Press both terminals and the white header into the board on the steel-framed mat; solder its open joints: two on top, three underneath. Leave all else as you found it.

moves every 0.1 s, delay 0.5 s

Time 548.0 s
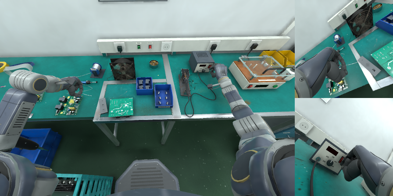C554 R612636411497557582497418557000t521544580i517549625m506544574r490540566l478539560e596603284 L412617345509600500504500400000t518460607i519450608m507455564r490458557l478459552e381596251 E498554

hold
Ri500499500
hold
Ri500501501
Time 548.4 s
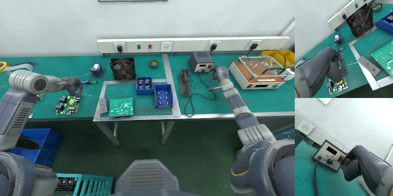C554 R612636408497557582498418557000t521544580i517548624m506544574r490540566l478539560e597605281 L412617345509600500504500400000t518460607i519450608m507455564r490458557l478459552e381596251 E498554

Ri500502501
Re505493502
Re509489503
Re508488503
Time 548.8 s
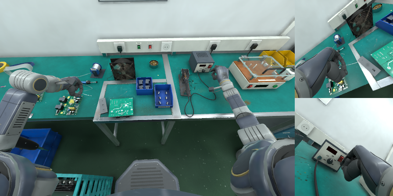C554 R612636408497557582498418557000t521544580i518546624m506544574r490540566l478539560e597605281 L412617345509600500504500400000t518460607i519450608m507455564r490458557l478459552e381596251 E498554

Re507489504
Re507489504
Re506489505
R500495494
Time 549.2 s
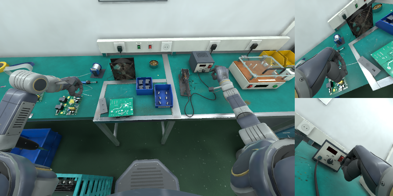C554 R612636408497557582498418557000t521544580i518548625m506544574r490540566l478539560e599602281 L412617345509600500504500400000t518460607i519450608m507455564r490458557l478459552e381596251 E498554

R500488487
R499482479499500500500e518496472
R497478474498499499500
R492476471495498499500
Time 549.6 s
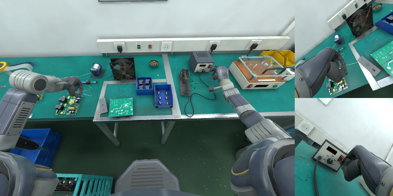C554 R612636408497557582498418557000t521544580i518548625m506544574r490540566l478539560e602598282 L412617345509600500504500400000t518460607i519450608m507455564r490458557l478459552e381596251 E498554

R484475469491497499500
R477474466487496498500
R472475463484495498500
R470475462483495499500
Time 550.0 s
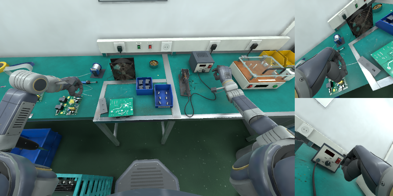C554 R611629400497559581498419558000t521544580i518548625m506544574r490540566l478539560e609596271 L412617345509600500504500400000t518460607i519450608m507455564r490458557l478459552e381596251 E498554

R469475462482495499500
R466477464482495498500
R463480466484496498500
R458485470486498499500
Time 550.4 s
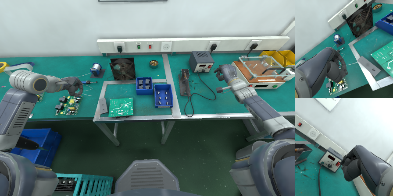C554 R604620387495570571493429570000t521544580i518548625m506544574r490540566l478539560e616590259 L412617345509600500504500400000t518460607i519450608m507455564r490458557l478459552e381596251 E498554

R453491475487499499500
R449496481490499499500
R447500486492500499500
R447502488493501499500e493513537
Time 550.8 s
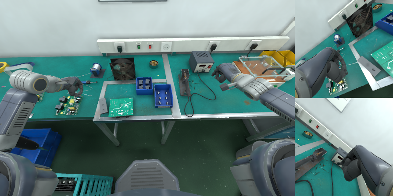C554 R588610369493587548486451586000t521544580i518548625m506544574r490540566l478539560e624559251 L412617345509600500504500400000t518460607i519450608m507455564r490458557l478459552e381596252 E498554

R447502488493502499500e490510543
R447502488493502499500e486507548
R448502488494501499500e480504551
R448503488494501499500e475503553
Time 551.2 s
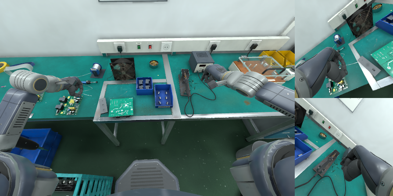C554 R570608360494594535485465592000t521544580i518548625m506544574r490540566l478539560e624556255 L412617345509600500504500400000t518460607i519450608m507455564r490458557l478459552e381596252 E498554

R448503488493502499500e468503555
R447503488493502499500e460501555
R447503488494502499500e456501551
R448504488494501499500e453502545
